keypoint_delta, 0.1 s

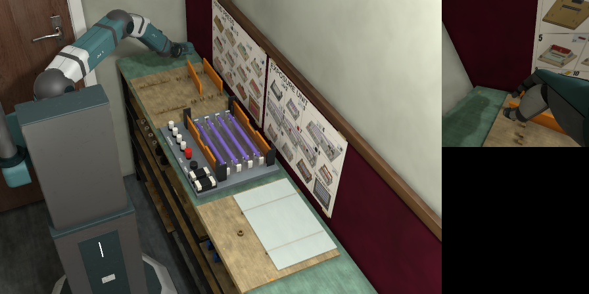R -170 1275 1971, -25 73 63, 93 0 37, 17, tips 15 24 125, 15 68 126, 6 43 75. Base. Camera 2225, 0 68 73, 100 0 0

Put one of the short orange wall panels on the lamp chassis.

R500522510505496505491496500t500507499i500494499m500500498 B500500500
